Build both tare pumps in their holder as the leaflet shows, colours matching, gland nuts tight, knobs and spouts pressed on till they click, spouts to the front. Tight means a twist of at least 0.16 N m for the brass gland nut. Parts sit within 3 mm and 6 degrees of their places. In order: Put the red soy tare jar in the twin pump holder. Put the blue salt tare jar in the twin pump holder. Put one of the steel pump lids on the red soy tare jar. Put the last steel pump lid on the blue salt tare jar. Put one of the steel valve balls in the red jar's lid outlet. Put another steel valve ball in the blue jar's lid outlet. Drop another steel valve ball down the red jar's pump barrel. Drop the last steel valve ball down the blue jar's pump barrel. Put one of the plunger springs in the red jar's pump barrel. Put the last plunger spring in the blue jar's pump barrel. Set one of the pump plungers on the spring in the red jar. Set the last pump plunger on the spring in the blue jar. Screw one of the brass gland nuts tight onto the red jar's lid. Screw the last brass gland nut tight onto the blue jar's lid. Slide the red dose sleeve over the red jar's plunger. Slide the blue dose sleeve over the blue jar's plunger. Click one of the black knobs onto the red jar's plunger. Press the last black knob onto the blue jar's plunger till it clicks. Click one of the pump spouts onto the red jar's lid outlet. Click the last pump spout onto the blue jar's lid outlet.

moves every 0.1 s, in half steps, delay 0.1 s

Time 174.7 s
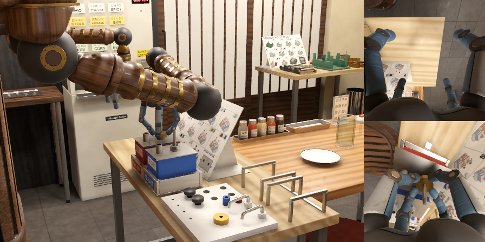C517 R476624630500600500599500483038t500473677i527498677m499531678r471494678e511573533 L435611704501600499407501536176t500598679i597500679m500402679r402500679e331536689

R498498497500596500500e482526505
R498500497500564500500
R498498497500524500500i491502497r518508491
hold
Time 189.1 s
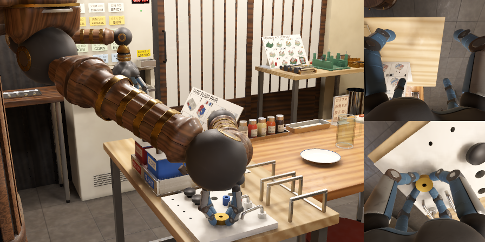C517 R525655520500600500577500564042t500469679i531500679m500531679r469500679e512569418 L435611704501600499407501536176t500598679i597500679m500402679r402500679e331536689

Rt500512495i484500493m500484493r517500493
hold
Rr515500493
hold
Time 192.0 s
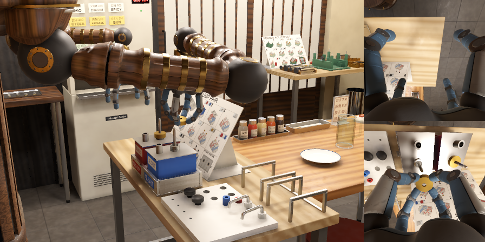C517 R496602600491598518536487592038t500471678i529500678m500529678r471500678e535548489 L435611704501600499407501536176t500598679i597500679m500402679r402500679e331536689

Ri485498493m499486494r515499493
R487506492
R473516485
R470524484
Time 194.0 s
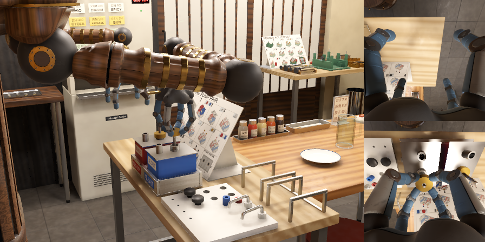C517 R490612598498600505535496594038t500470678i529499678m500528678r471500678e533547500 L435611704501600499407501536176t500598679i597500679m500402679r402500679e331536689

R498502497495500496500
R499502496497500499500
hold
hold
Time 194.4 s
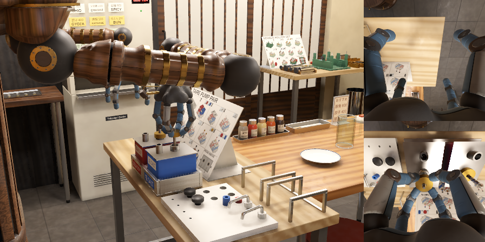C517 R491613597500600500535500594038t500470678i529499678m500528678r471500678e532547502 L435611704501600499407501536176t500598679i597500679m500402679r402500679e331536689

R499498498502460499500e500486507
R499498498502420499500t500511494i486499494m501487494r515499493
R498498497500408500500
R498498497500408500500e500484507
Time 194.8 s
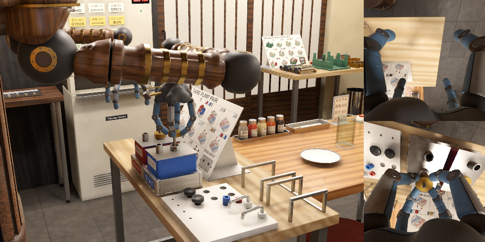C517 R490613597500600500497500600038t500471678i529499678m500528678r471500678e533544502 L435611704501600499407501536176t500598679i597500679m500402679r402500679e331536689

R498498497500408500500
R498498497500408500500
R501498497502408499500e501486502
R501496497502410499500
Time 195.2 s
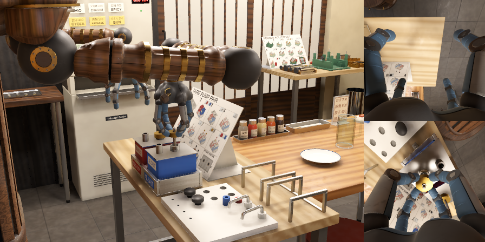C517 R490613597500600500433500574038t500471677i529499678m500528678r471500678e533541502 L435611704501600499407501536176t500598679i597500679m500402679r402500679e331536689

R499496498500410500500
R498498497500408500500e498490508
R499498496502408499500
R498498497502408499500e499490506
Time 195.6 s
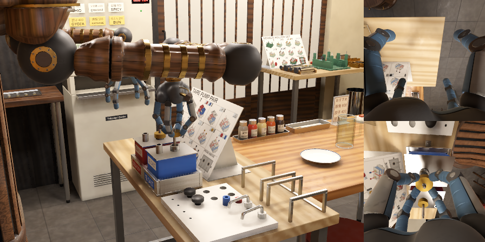C517 R490613597500600500401500513038t500471677i529499678m500528678r471500678e533539502 L435611704501600499407501536176t500598679i597500679m500402679r402500679e331536689

R499498498500408500500
R499498498500408500500e498488508
R499506496502422499500
R499522496502458499500
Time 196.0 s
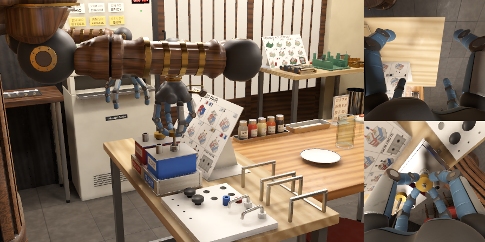C517 R490613597500600500415500447038t500471677i529499678m500528678r471500678e533537502 L435611704501600499407501536176t500598679i597500679m500402679r402500679e331536689

R498534497
R499536498
R501532497
R499522496
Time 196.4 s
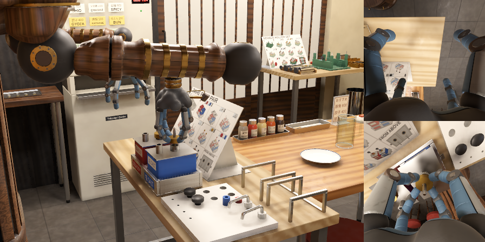C517 R490620597500600500422500438038t500471677i529499678m500528678r471500678e533541502 L435611704501600499407501536176t500598679i597500679m500402679r402500679e331536689

R498512497
R498506497
R498504497500514500500i485498493m499486493r515498493e499500506
R499502498500552500500
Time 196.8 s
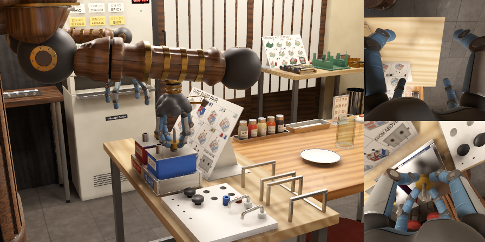C517 R490623597500600500421500439038t500471677i529499678m500528678r471500678e533542502 L435611704501600499407501536176t500598679i597500679m500402679r402500679e331536689

R499502498500582500500
R501502497500594500500e499516498
R501502497500596500500
R501502497500596500500
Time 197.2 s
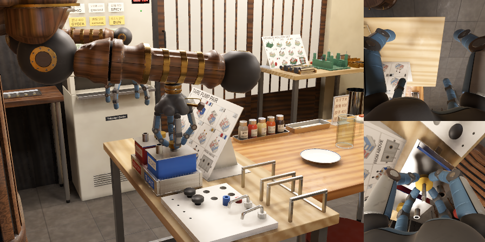C517 R490623597500600500400500495038t500471677i529499678m500528678r471499678e533546502 L435611704501600499407501536176t500598679i597500679m500402679r402500679e331536689

R499500496500596500500e495522503
R499500496500596500500
R499502498501596502500e496522501
R498500497501596502500m500487494r515499493
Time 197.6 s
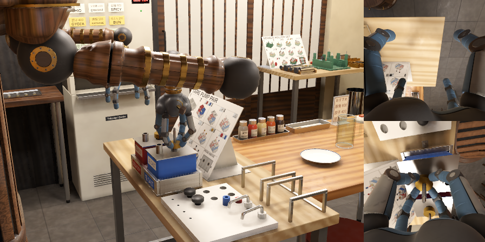C517 R490623597500600500422500562038t500470677i529499678m500528677r471499678e532550501 L435611704501600499407501536176t500598679i597500679m500402679r402500679e331536689

R498500497500594500500
R498500497500594500500e493524504
R498500497500594500500
R498500497500594500500e492526503
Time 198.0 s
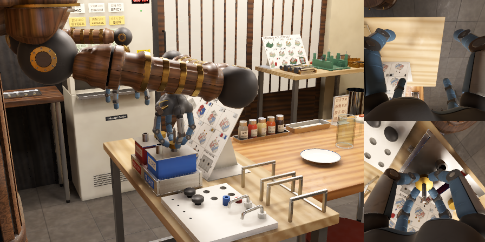C517 R491623597500600500483500599038t500470677i529499678m500528678r471499678e531556501 L435611704501600499407501536176t500598679i597500679m500402679r402500679e331536689

R498500497500594500500
R498500497500596500500e492528503
R498500497500596500500
R499500498500594500500e491528504
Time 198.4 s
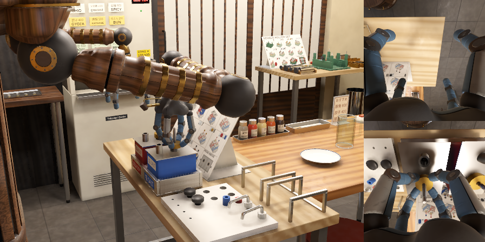C517 R491623597500600500553500585038t500471677i529499678m500528678r471499678e529562501 L435611704501600499407501536176t500598679i597500679m500402679r402500679e331536689

R498500497501594502500
R498500497500596500500e488532503
R497500499500598500500
R497500499500598500500e486532505
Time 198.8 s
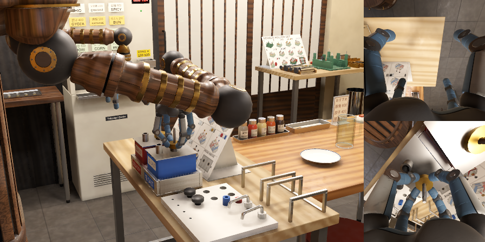C517 R491623597500600500596500528038t500471677i529499678m500528678r471499678e527569501 L435611704501600499407501536176t500598679i597500679m500402679r402500679e331536689

R498500497500598500500
R498500497500598500500e483536504
R497500499500598500500t500511495i486500494
R497500499502584499500e485530506
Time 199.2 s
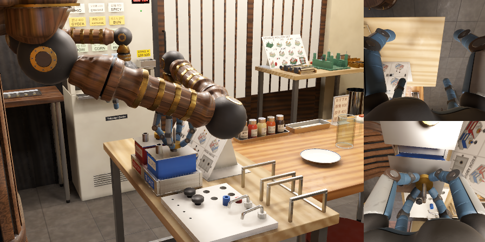C517 R491624597500600500589500455038t500471677i529499678m500528678r471499678e523577501 L435611704501600499407501536176t500598679i597500679m500402679r402500679e331536689

R499498498502544499500
R499500498500512500500
R499500498
hold
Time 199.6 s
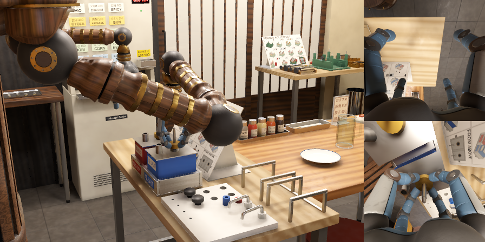C517 R490624597500600500572500431038t500471677i529499678m500529678r471500678e522579501 L435611704501600499407501536176t500598679i597500679m500402679r402500679e331536689

R499498498t500506497i491499496m500492496r509499496
R499494498t500501499i498500499m500499499r502500499e507486503
R499492498500496500500t500499500i501500500m500501500r499500500e514470503
R499492498500488500500t500498500i501500500m500501500r499500500e517462503
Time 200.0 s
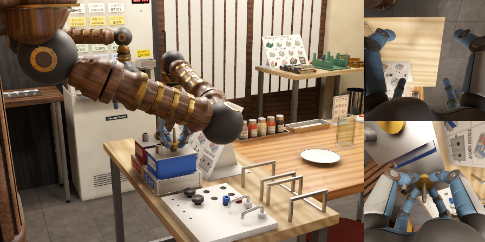C517 R490623597500600500573500432040t500470677i530500678m499530678r470500678e524576501 L435611704501600499407501536176t500598679i597500679m500402679r402500679e331536689

R499492498500468500500t500498500i502500500m500501500r498500500e514468500
R501496497500436500500t500497500i503500500m500502500r498500500e513470498
R499498496500412500500t500498500i503500500m500503500r497500500
R499498496500404500500t500498500i504500500m500504500r496500500e512470499
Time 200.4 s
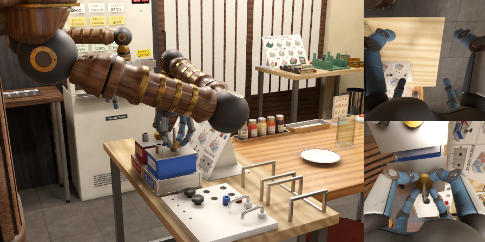C517 R490622597501600500595499470046t500467677i533500678m499532678r467500678e527569501 L435611704501600499407501536176t500598679i597500679m500402679r402500679e331536689

R499498498501404502500t500498501
R499498498501406502500t500498501i503500500m500503500e511466502
R499498498500406500500t500498501r498500500
R501498497500406500500i501500501m500501501
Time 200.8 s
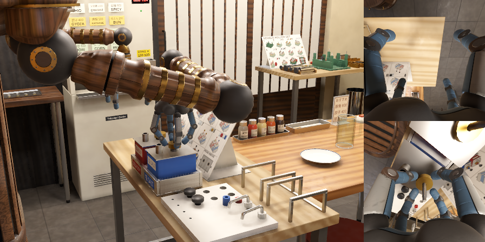C517 R490622597500600500591500541051t500465678i536500678m499536678r464500678e529561501 L435611704501600499407501536176t500598679i597500679m500402679r402500679e331536689

R498498497500406500500e507474503
R498498497500406500500t500499500
R499498498500406500500e507472503
R501500497500406500500
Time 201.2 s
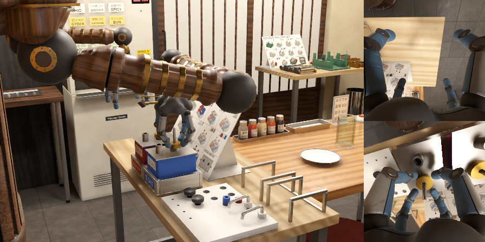C517 R490623597500600500541500591053t500464678i536500679m499536679r463500678e531556501 L435611704501600499407501536176t500598679i597500679m500402679r402500679e331536689

R501498497500406500500e505476504
R498498497500406500500
R499498498500406500500e505474504
R499498498500406500500
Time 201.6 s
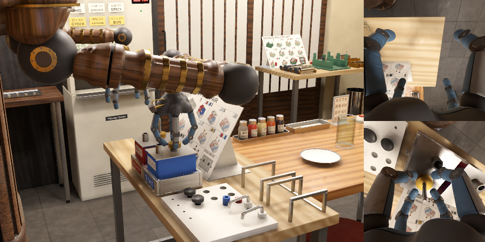C517 R490622597500600500471500596053t500463678i535501679m499536679r463500678e532550501 L435611704501600499407501536176t500598679i597500679m500402679r402500679e331536689

R498498497500404500500i502499500
R498500497500404500500e502484503
R499498496500406500500
R499498498500406500500e502480506
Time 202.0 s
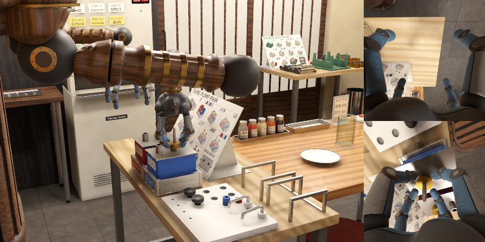C517 R490622597500600500414500552053t500463678i537500679m499536679r463500678e532546502 L435611704501600499407501536176t500598679i597500679m500402679r402500679e331536689

R499498498500406500500
R501498497500406500500e502480503
R499498496502406499500
R499498498502406499500
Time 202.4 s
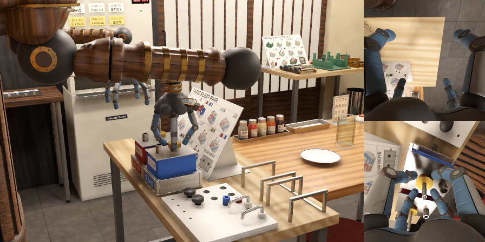C517 R490622597500600500402500482053t500463678i537500679m499536679r463500678e533542502 L435611704501600499407501536176t500598679i597500679m500402679r402500679e331536689

R499498498500406500500e501486504
R498500497500406500500m502502500
R499500496500406500500e501484504
R499498496500406500500
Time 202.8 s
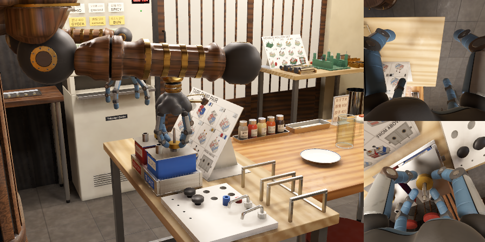C517 R490623597500600500438500421053t500463678i537500679m500536679r463500678e533539503 L435611704501600499407501536176t500598679i597500679m500402679r402500679e331536689

R499496498500406500500
R499498498503406501500e499490503
R501500497503406501500
R499502496500420500500t500501499i497500499m500498499r502500499
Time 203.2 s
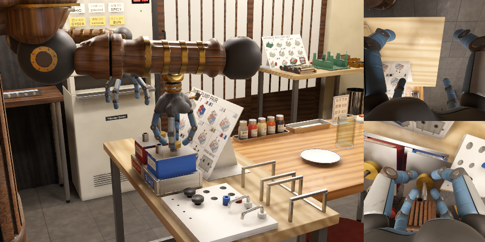C517 R490622597500600500506500400053t500463678i537500679m500537679r463500678e533536503 L435611704501600499407501536176t500598679i597500679m500402679r402500679e331536689

R498508497500444500500t500505498i492500497m500492497r507500497
R499508498500470500500t500501500i497500499m500497499r502501500e499500506
Rt500504499i493500498m500493498r505502499e499496506
Rt500508497i489500495m500489495r509502497
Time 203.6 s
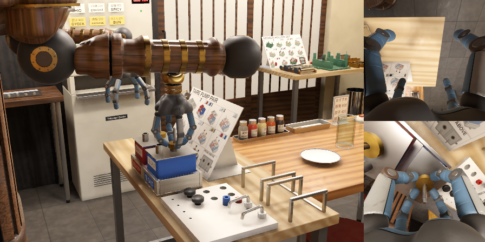C517 R490624597499600500533500406046t500466677i532500677m500532677r470498676e533536504 L435611704501600499407501536176t500598679i597500679m500402679r402500679e331536689

R499500496502500499500t500497501i504500502m500504502r494502503
Rt500500502
Rt500498501i500500501m500500501r499502501
Rt500506497i490500496m500490496r506502497
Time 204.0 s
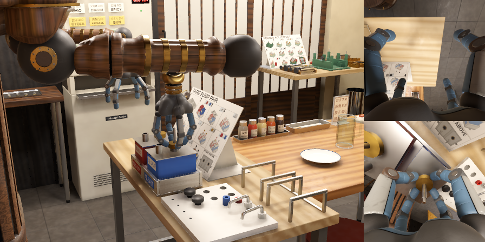C517 R490624597500600500533500406046t500468678i534500678m500534678r470498677e533535503 L435611704501600499407501536176t500598679i597500679m500402679r402500679e331536689

Rt500509495i483500492m500483492r513502494
Ri486500494m500486494
Rt500506498
R499500498500526500500i488501495
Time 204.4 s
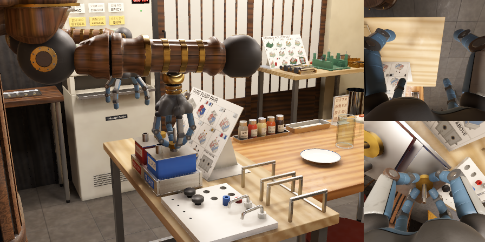C517 R490624597500600500533500406038t500471676i529499677m500529677r471498676e533536503 L435611704501600499407501536176t500598679i597500679m500402679r402500679e331536689

R499500498500564500500
R499500498500586500500m499488495e498514504
R499500498500594500500r511500495
R499500498500596500500e498514504
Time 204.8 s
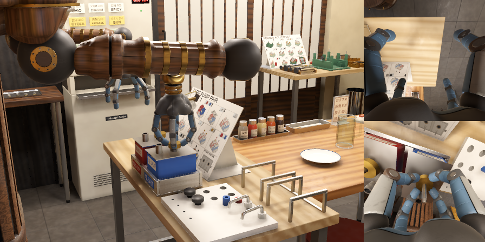C517 R490624597500600500475500403038t500471676i529499677m501529677r471499676e533538503 L435611704501600499407501536176t500598679i597500679m500402679r402500679e331536689

R498500497500594500500m498488494
R498500497500594500500e498514501
R499500498500594500500
R499500498500594500500
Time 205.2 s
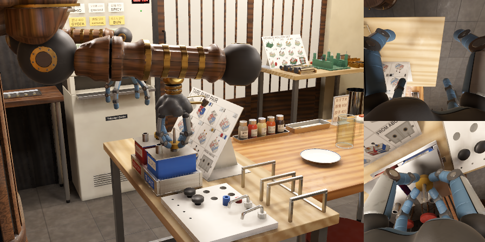C517 R490624597500600500417500444038t500471676i529499677m501529677r471499676e533541502 L435611704501600499407501536176t500598679i597500679m500402679r402500679e331536689

R499500498500594500500e498516501
R499500498500594500500
R499500498500594500500
R499500498500596500500e497518502
